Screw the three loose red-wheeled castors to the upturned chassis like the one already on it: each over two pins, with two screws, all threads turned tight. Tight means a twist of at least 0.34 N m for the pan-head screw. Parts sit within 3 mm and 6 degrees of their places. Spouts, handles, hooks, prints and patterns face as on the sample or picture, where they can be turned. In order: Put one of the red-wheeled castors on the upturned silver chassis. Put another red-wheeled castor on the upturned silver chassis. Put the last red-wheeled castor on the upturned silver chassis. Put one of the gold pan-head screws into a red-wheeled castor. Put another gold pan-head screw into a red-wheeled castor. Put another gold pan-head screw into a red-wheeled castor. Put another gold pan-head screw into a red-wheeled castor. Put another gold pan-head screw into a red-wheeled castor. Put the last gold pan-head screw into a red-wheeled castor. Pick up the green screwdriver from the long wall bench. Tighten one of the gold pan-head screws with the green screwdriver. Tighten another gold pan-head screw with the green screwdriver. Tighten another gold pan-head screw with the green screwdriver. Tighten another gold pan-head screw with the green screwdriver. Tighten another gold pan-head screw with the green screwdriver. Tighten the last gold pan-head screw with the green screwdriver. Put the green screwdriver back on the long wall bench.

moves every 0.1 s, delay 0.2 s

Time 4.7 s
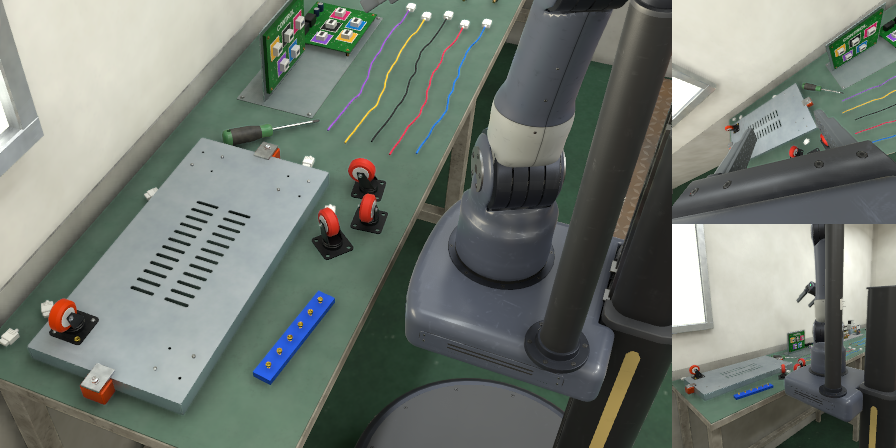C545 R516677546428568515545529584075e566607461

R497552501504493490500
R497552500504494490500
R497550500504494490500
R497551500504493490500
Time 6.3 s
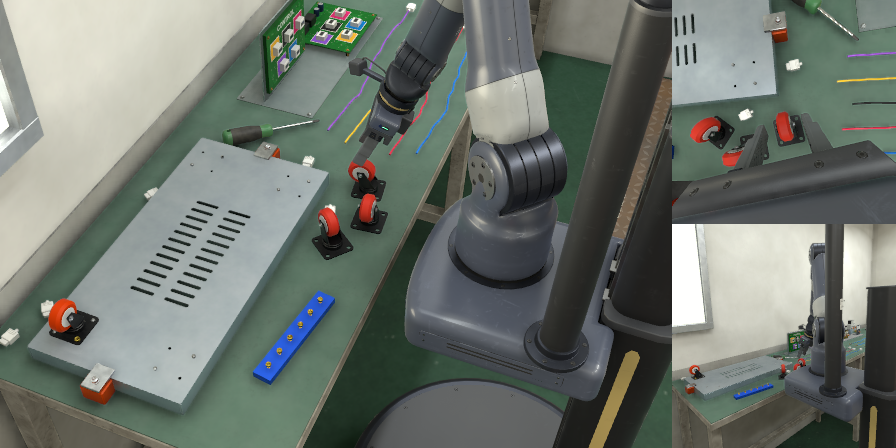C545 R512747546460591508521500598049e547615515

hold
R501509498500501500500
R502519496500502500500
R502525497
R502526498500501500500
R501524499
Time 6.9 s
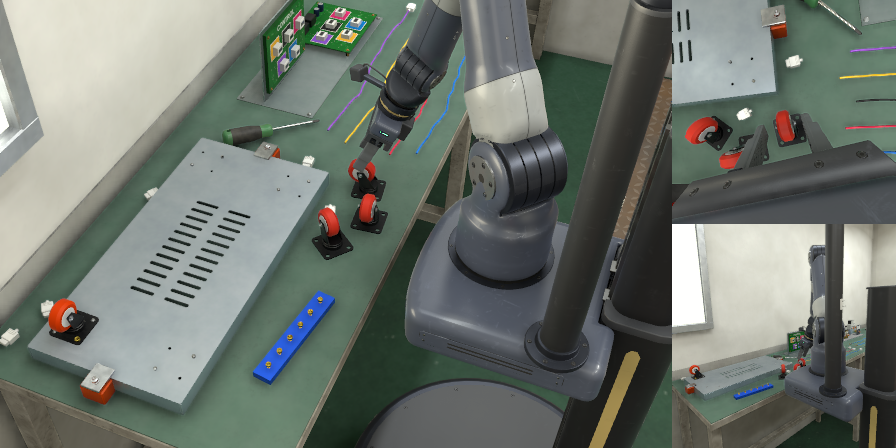C545 R512752545460591509523500597049e546617519

R501519499
R501510500
hold
hold
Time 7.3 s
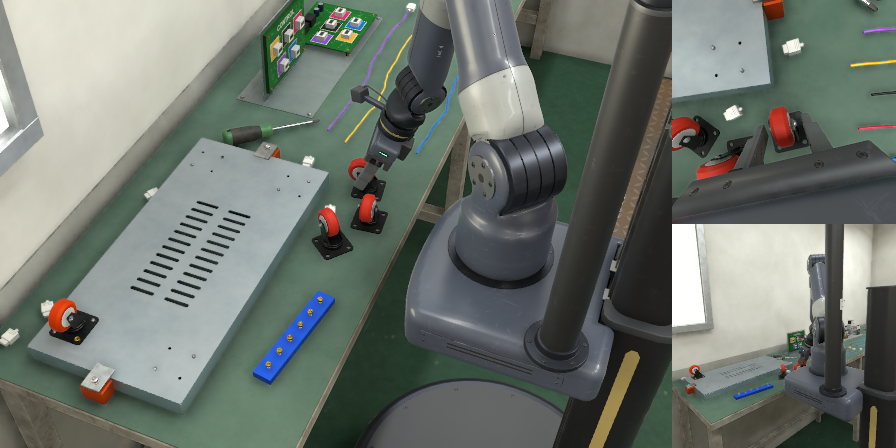C545 R513762545461591509523500597049e541626530

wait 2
R500500499500500500460
R500500499500500500460
R500500500500500500460
R500499500500500500460
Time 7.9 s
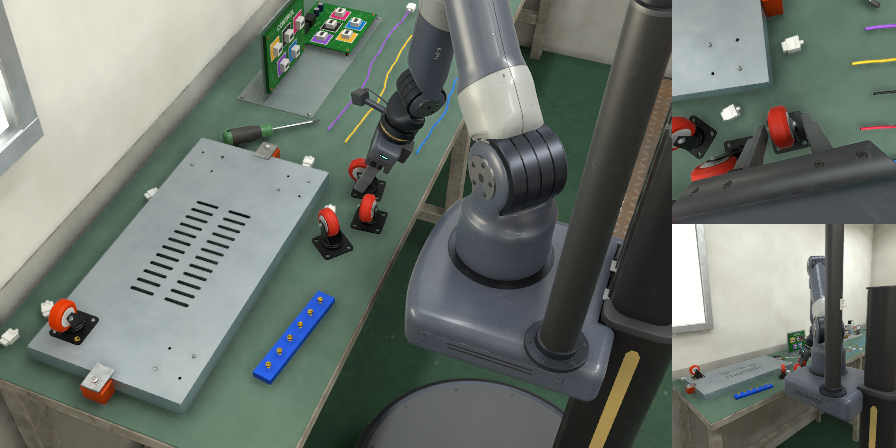C545 R513763545460591509523500597045e541626530

hold
hold
hold
hold
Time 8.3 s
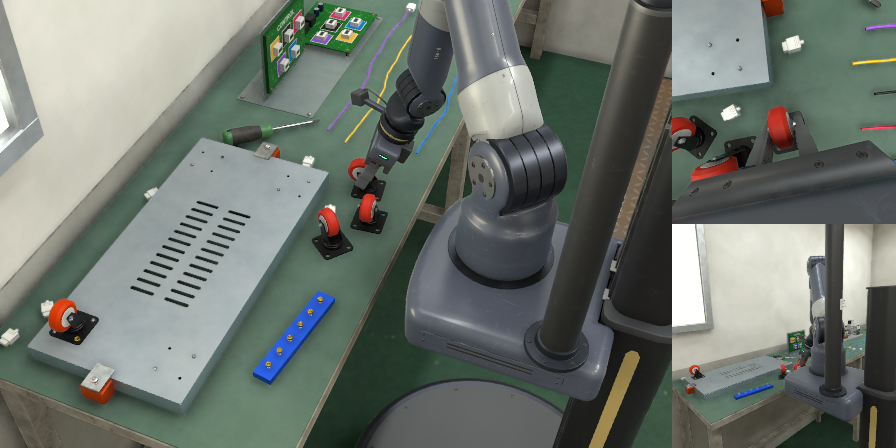C545 R513762545461591509523500597028e541626530

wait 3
R501499499
hold
hold
R500499500
R500497500
R500488500
R499478499
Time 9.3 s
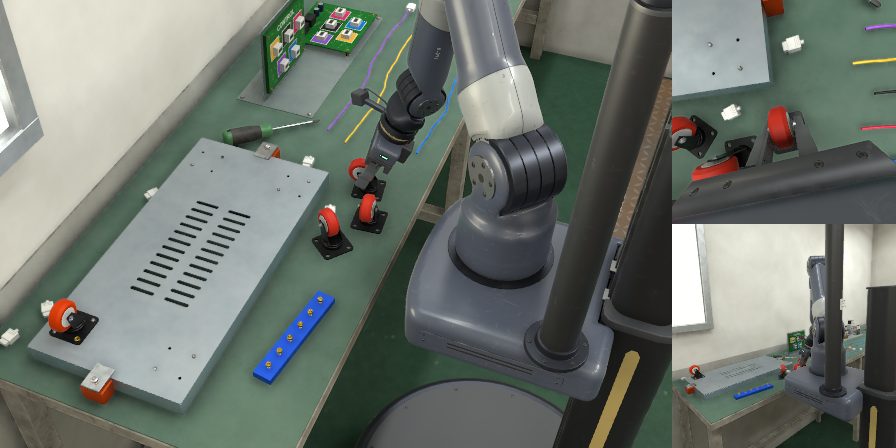C545 R513762545461591509524500597028e541625529

R495469499500497499500
R491463500500494499500
R480468502500489497500
R464481504501481495500
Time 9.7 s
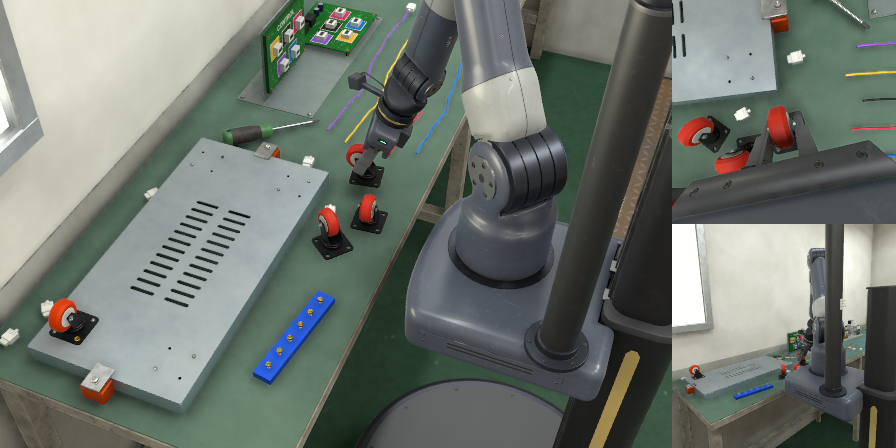C545 R511752545461592508520500598028e544619521

R452492506501474495500
R448498506500472496500
R448500505499471496500
R448500505499471498500
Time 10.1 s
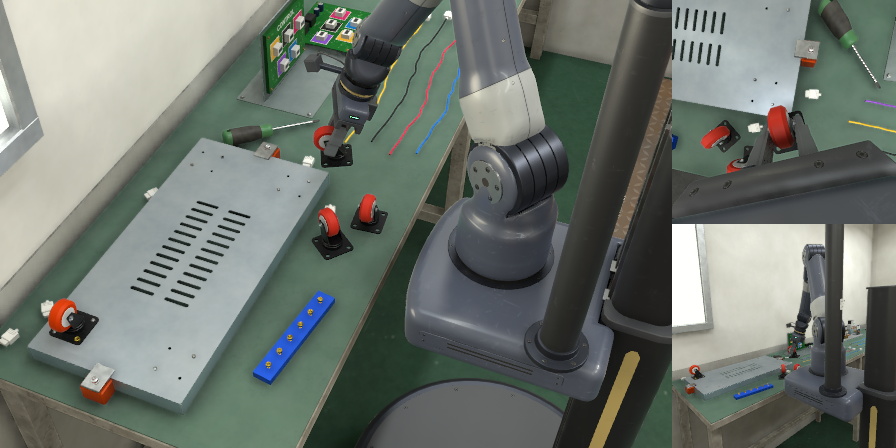C545 R492745547467594496484499599028e537618515

R448500506499471500500
R449500506498471500500
R449500505498471501500
R449500505497471503500
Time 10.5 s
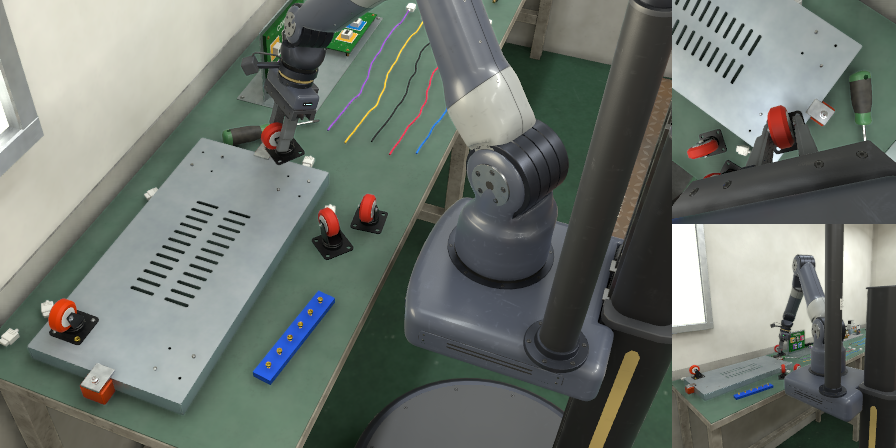C545 R472745549474595482448501585028e527625519

R449499506497472504500
R450499506496473505500
R461502504497479504500
R475507503498486503500
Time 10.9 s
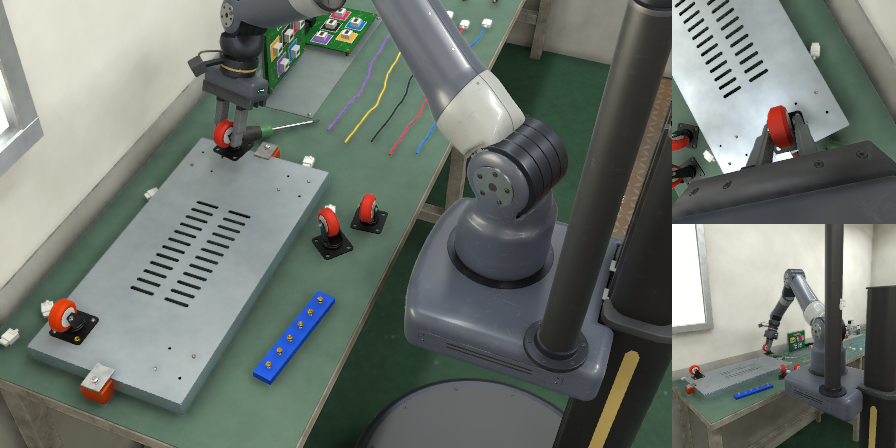C545 R446745552483593466414502550028e509643527

R488507502499493502500
hold
hold
R501499500500501501500
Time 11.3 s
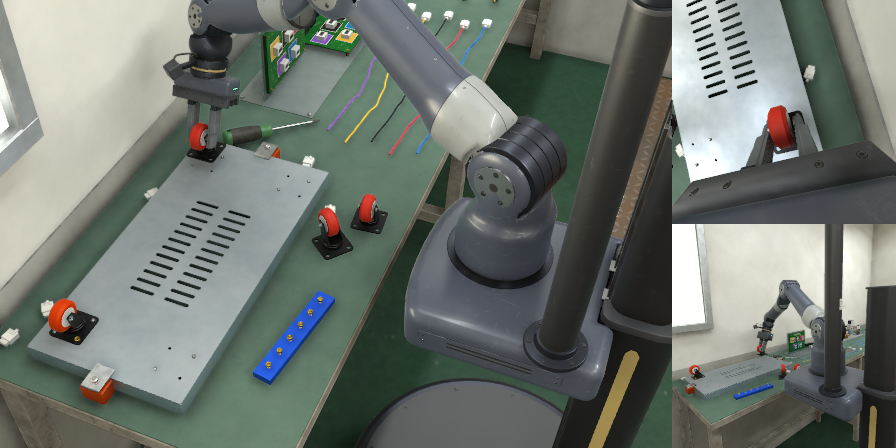C545 R439748553486591462407501538028e503652529

hold
hold
R500505500
R500512500500499500500
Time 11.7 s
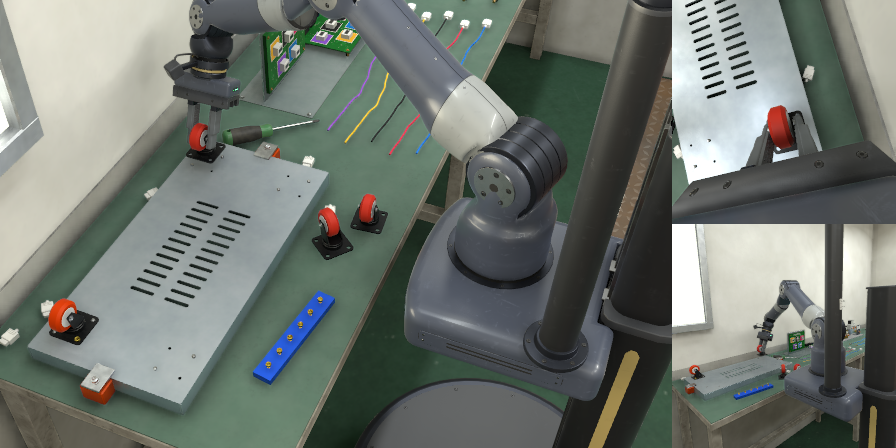C545 R439748553485591462408500539028e504652529

R500513500
R500509500
R501506500
R501505500
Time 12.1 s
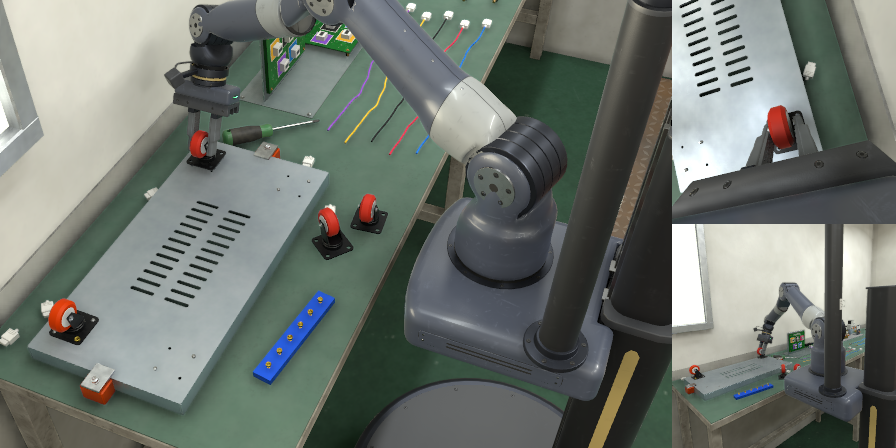C545 R439753553485591462407501538028e502654530

R501503500
hold
hold
R501500499500500500516
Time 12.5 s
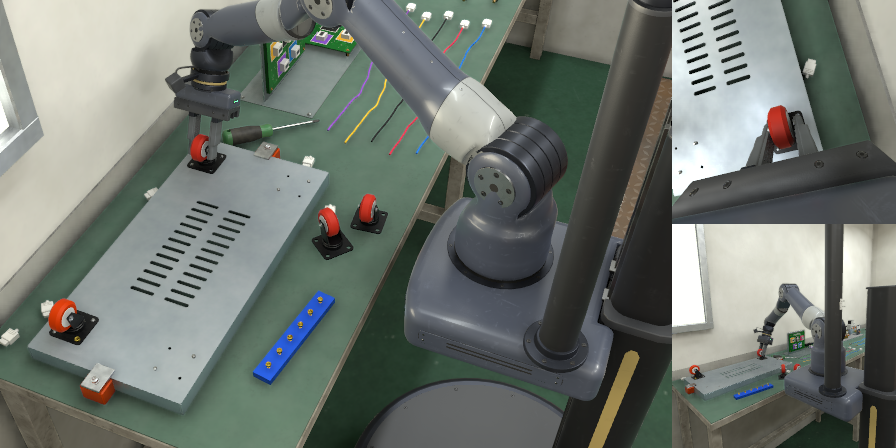C545 R439755553485591462407500538028e502656530

hold
hold
R501499500
hold
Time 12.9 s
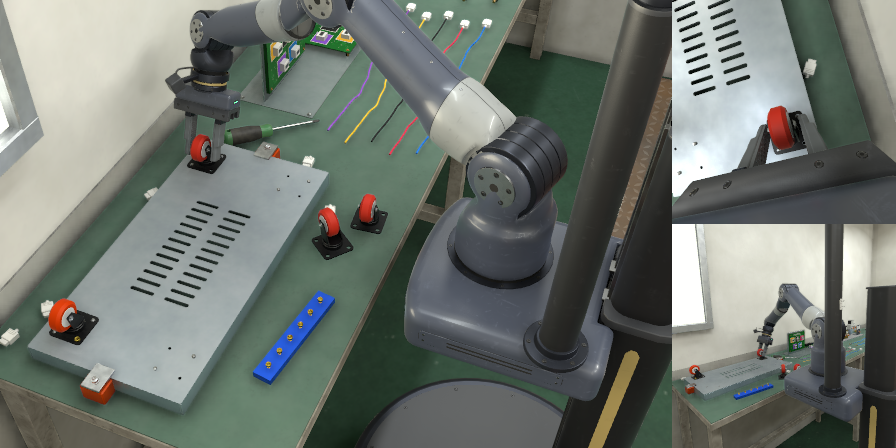C545 R439755553485591462407500538044e502656530

hold
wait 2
R501489500500500500506
R501478500
R501465499
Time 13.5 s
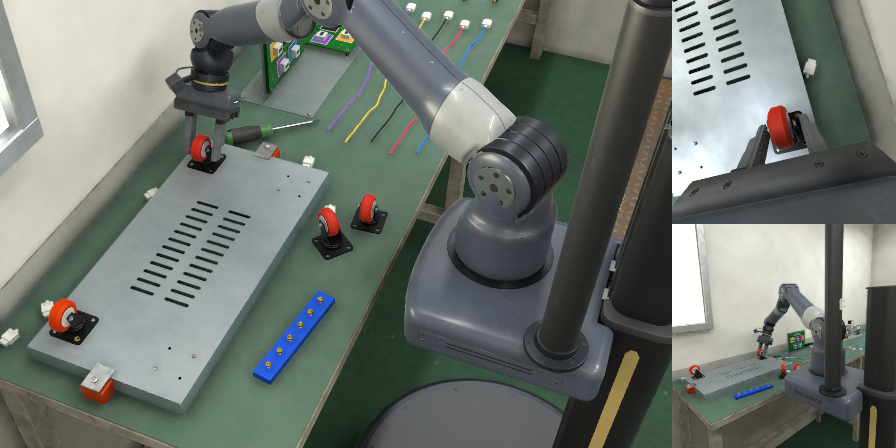C545 R439755553485591462407501538044e502656530

R503457499
R510454496503500499500
R520458492506499498500
R532472486509499497500
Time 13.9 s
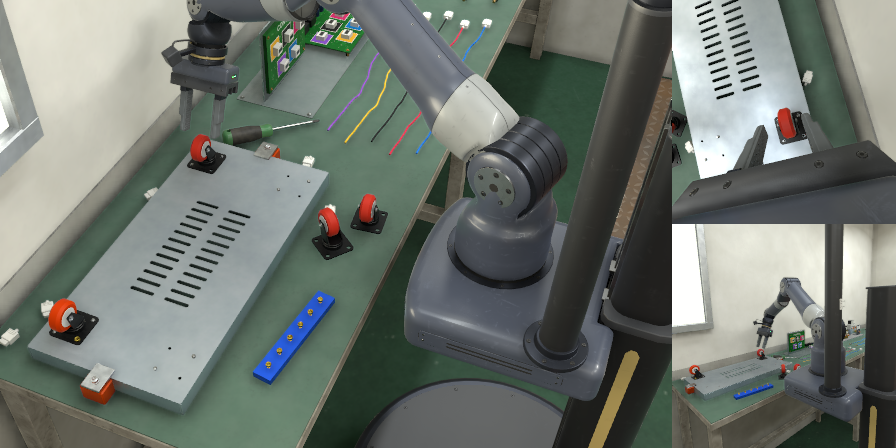C545 R441737553485592464407500538050e507645526

R541488483511499496500
R545501482512498496500
R547508482513498496500
R547511481513498495500
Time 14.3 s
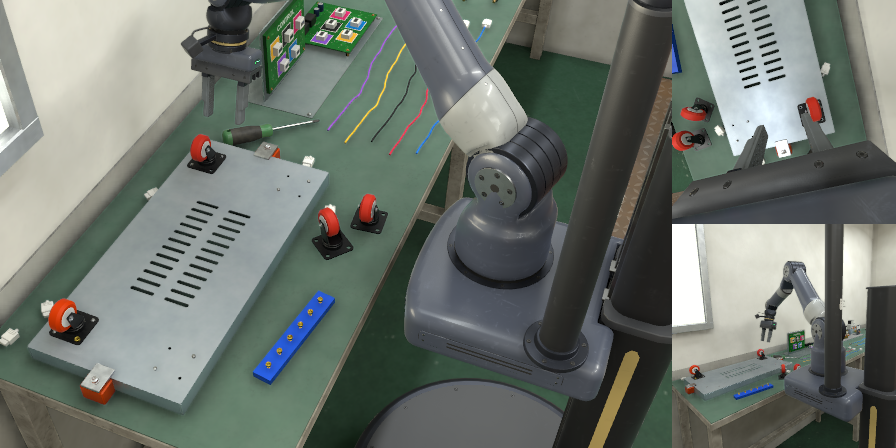C545 R454729547490597477407499536050e515631518

R547511481513499495500
R546512481513499495500
R547511481512498495500
R546511482512498495500
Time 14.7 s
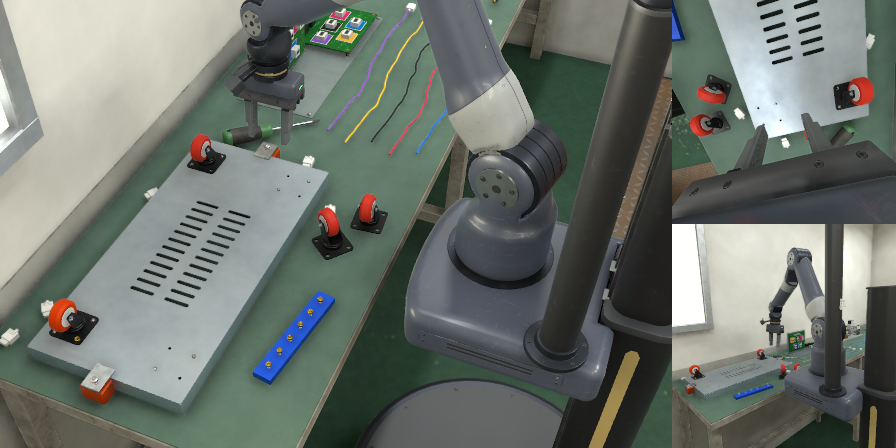C545 R477735538497600499406498534050e527618504

R547511482513499495500
R546511481513499495500
R546511482512498494500
R545510482512498494500
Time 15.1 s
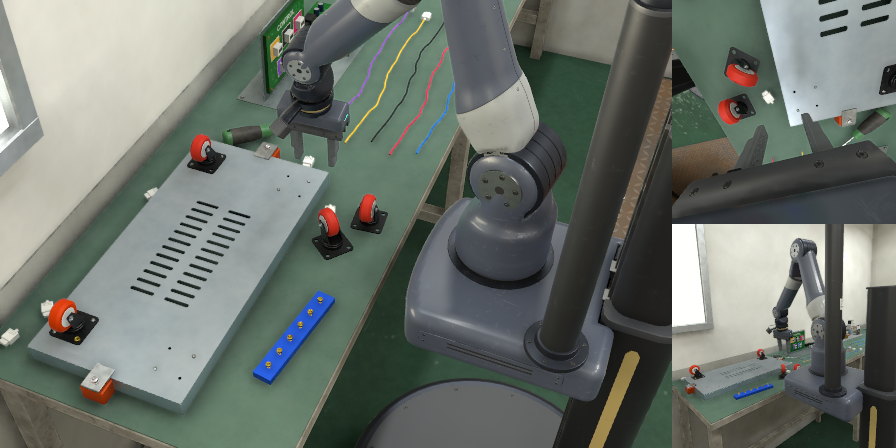C545 R495740531503599515405498531050e533613498

R541510483511499495500
R528512489508500497500
R515513495504500499500
R506509498501500499500
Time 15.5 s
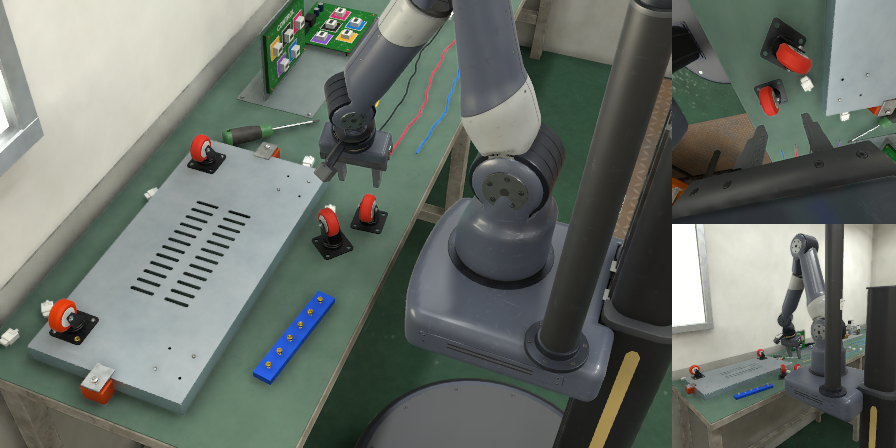C545 R513745523510594532404500529050e536611492

hold
hold
hold
hold
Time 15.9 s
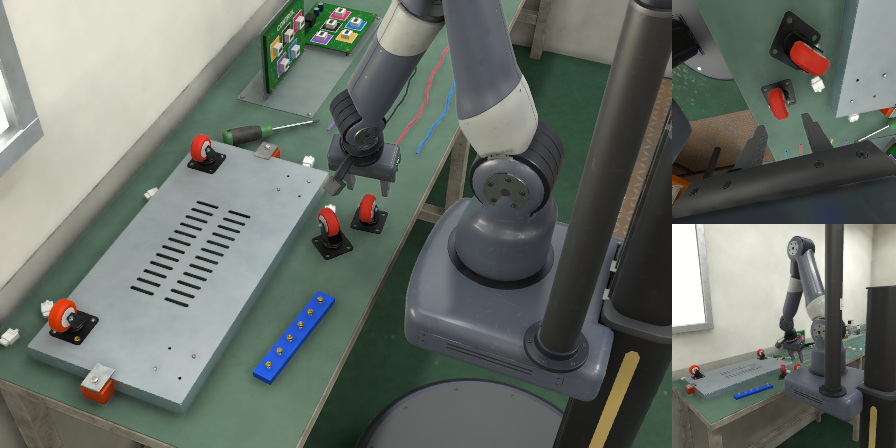C545 R516748522511593534404501529050e532613492

R501500501
R501500502
hold
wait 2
R501509500
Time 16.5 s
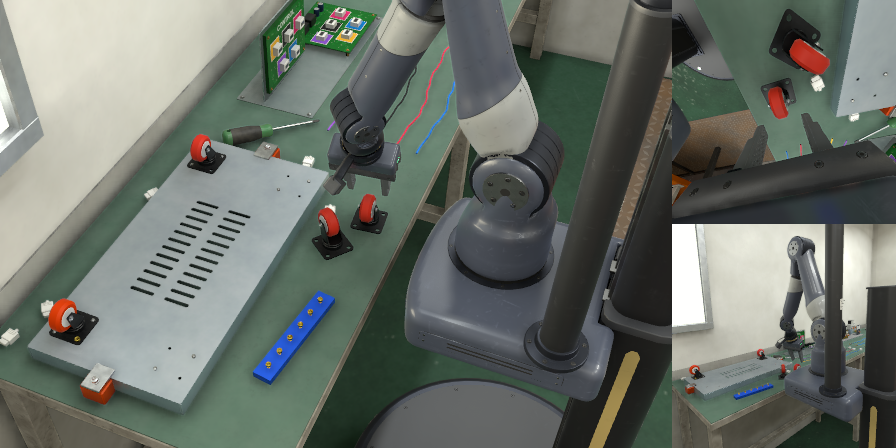C545 R516748523511593534404501529050e532613493

R502519500
R501525501
R501525501
R501523500
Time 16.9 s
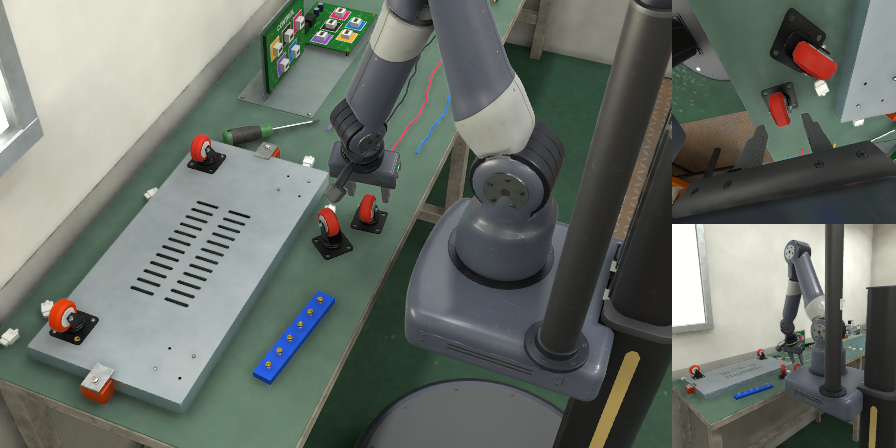C545 R516755523511593534404501529050e524617497

R500518499
R500510499
hold
hold
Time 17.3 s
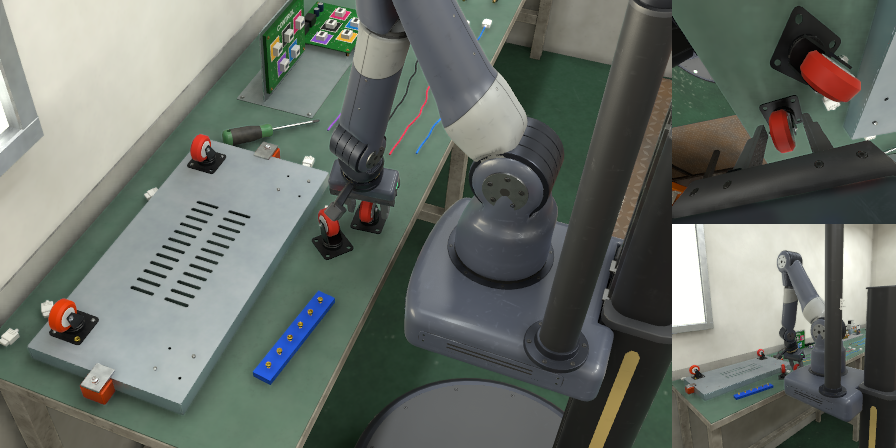C545 R516762523511593534404501529050e515624501

hold
R501499501500501500460
R501500501500501500460
R500500500500500500460
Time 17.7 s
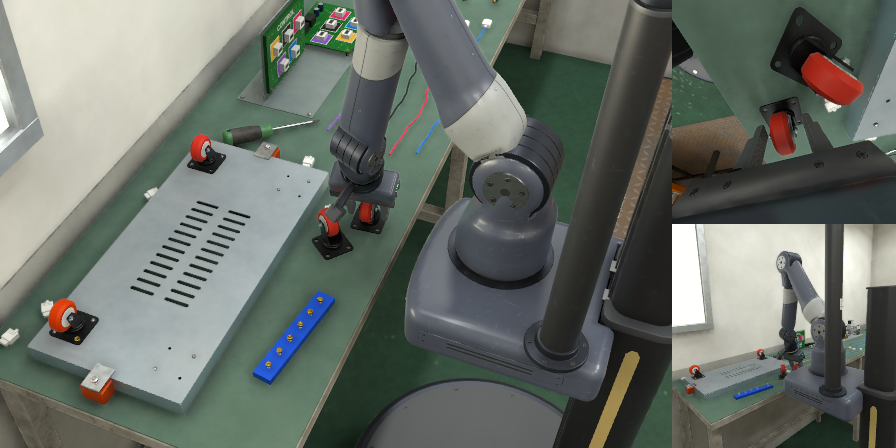C545 R516762523511593534404501529048e515624501

R500500500500500500461
hold
R501499500
hold
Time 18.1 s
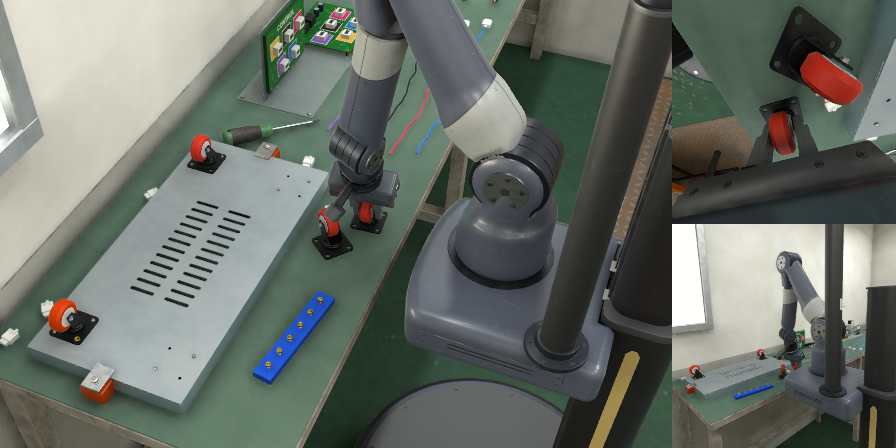C545 R516762523511593534405501530028e515624501

hold
R500490501
R498481502
R489478506500501500500
R477477511500502500500
R467481514500503500500
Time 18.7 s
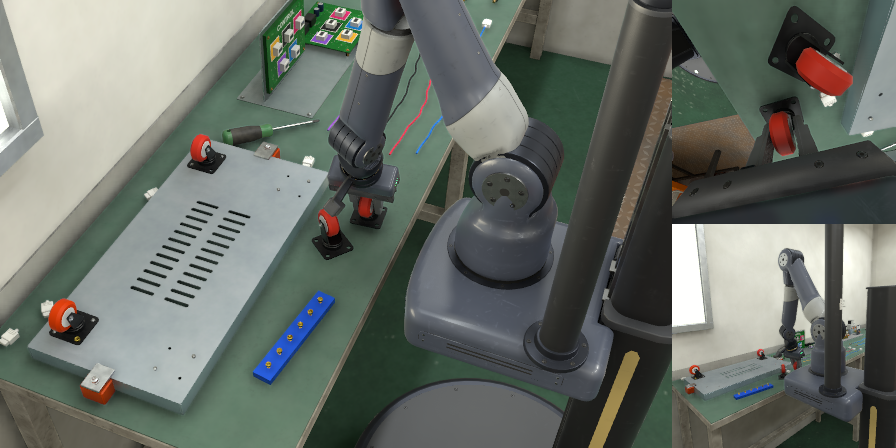C545 R516758523511593534405501530028e519620499

R461486517500503500500
R458488519500503500500
R459488519501503500500
R461489517501503500500
